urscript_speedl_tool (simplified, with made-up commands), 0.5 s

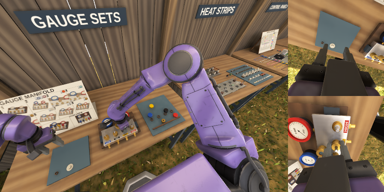R -127 577 268, 0 100 0, 63 0 -78, 27. L -430 501 144, 0 100 0, 82 0 57, 50. Base. Camera 644, 0 72 70, 100 0 0

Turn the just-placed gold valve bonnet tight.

right: speedl(in_tool([0.000, 0.000, 0.000, 0.00, 0.00, 0.00]), a=5)
right: rq_move(142)
left: speedl(in_tool([0.000, 0.000, 0.000, 0.00, 0.00, 0.00]), a=5)
left: rq_move(119)
set_base([0.000, 0.000, 0.000])
